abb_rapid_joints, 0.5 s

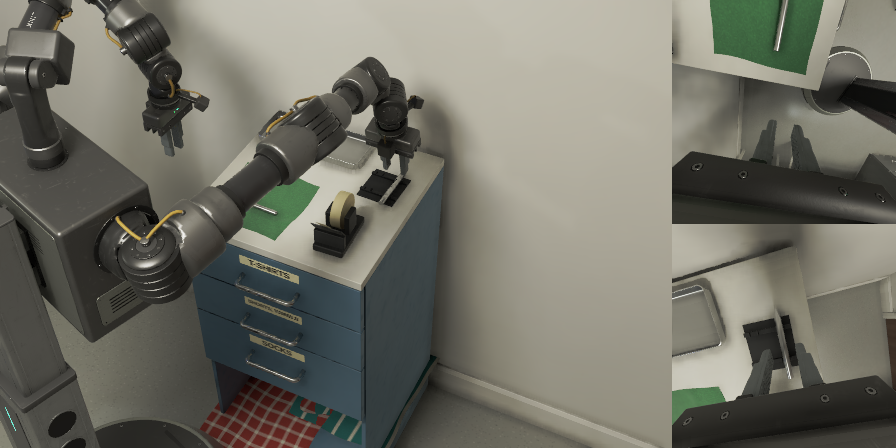R joints 100 -1 -135 36 -56 37 -59, 747 -167 78, 18 6 -98, 30 -95 0, 32. L joints 124 25 -116 131 -62 16 119, 404 177 140, 0 0 -100, -96 -28 0, 22. Torso joints 728. Base. Camera -454 -1250 1441, 50 53 -69, 71 -70 -2
T_ROB_R: MoveAbsJ [100.4,-0.6,-135.3,36.0,-55.9,37.3,-58.6], vmax, fine, tool0;
T_ROB_R: g_MoveTo 31.9;
T_ROB_L: MoveAbsJ [123.8,24.9,-116.2,131.4,-62.1,16.0,119.4], vmax, fine, tool0;
T_ROB_L: g_MoveTo 21.8;
Set_torso [727.6];
Set_base [0.0,0.0,0.0];

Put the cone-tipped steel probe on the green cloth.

T_ROB_R: MoveAbsJ [98.5,-0.5,-134.9,36.0,-54.6,35.5,-58.0], vmax, fine, tool0;
T_ROB_L: MoveAbsJ [123.8,24.9,-116.2,131.3,-62.1,16.0,119.3], vmax, fine, tool0;
Set_base [0.1,0.0,0.0];
